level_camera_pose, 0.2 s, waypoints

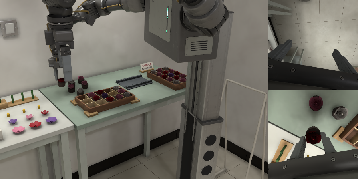R -417 623 1565, 0 100 0, 99 0 -16, 40. L -195 285 786, 0 100 0, 33 0 -95, 110. Base. Camera 738, 0 40 92, 100 -1 0
R396656641500600500599500484040 L451571446500600500533500405110 B500500500

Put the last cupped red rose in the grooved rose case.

R421654638500600500599500485038 L451571447500600500533500405110 B500500499
